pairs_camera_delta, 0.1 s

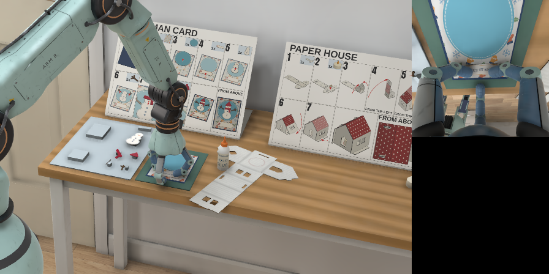R -104 106 1808, -4 86 51, 68 40 -61, 33, tips 0 -24 132, 21 12 132, -21 12 133. Base. Camera 1014, 5 -86 -50

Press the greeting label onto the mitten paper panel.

position x=-1 y=+1 z=-2 rotation rx=-0.5 ry=-0.1 rz=+0.2 grip=+6 thumb thumb_x=+0 thumb_y=-5 thumb_z=+3 index index_x=+2 index_y=+2 index_z=+3 middle middle_x=-1 middle_y=+1 middle_z=+0 | base forward=+0 left=+0 turn_left=+0.0
